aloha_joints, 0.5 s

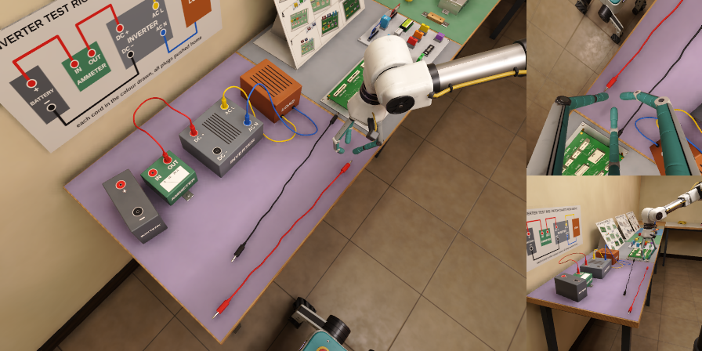R joints 56 83 -85 123 70 -69 34, 392 -433 77, 0 0 -100, 99 16 0, 26, tips 0 -20 200, 17 10 199, -17 9 199. Torso joints 463. Base. Camera 267 91 819, 28 -37 -88, -76 -65 3
[0.985, 1.454, -1.488, 2.144, 1.218, -1.197, 0.599, 0.15, 0.000, -0.020, 0.200, 0.017, 0.010, 0.199, -0.017, 0.009, 0.199, 0.463, 0.000, 0.000, 0.000]

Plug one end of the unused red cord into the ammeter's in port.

[0.895, 1.405, -1.540, 2.132, 1.095, -1.110, 0.684, 0.15, 0.000, -0.020, 0.199, 0.017, 0.010, 0.200, -0.017, 0.010, 0.200, 0.463, 0.000, 0.000, 0.000]
